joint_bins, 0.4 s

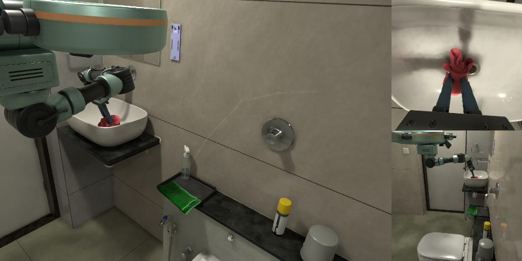R joints 3 99 -100 89 79 -80 90, 500 303 786, 34 -2 -94, 4 100 0, 18. Torso joints 397. Camera -201 -700 1293, 74 52 -42, 60 -80 7

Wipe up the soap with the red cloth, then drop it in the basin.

127 122 125 127 122 131 130 30 128
